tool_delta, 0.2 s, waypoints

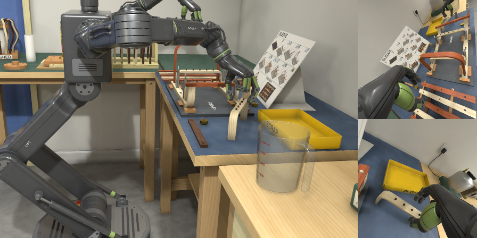R 208 315 1149, 5 100 -2, 94 -5 -33, 44, tips 15 17 124, 24 76 125, 7 77 125, -10 40 66, -21 39 60. L 58 161 1815, 0 100 0, -81 0 58, 40, tips 15 -19 125, 24 -75 126, 7 -75 125, -10 -40 66, -21 -39 60. Base. Camera 1264, 1 33 95, 100 -4 0

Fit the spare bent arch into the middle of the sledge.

R500500516499499500500t500500500i500500500r500500500l500500500 L500500500500500500500t500500500i500500500m500499500r500500500l500500500 B500500500
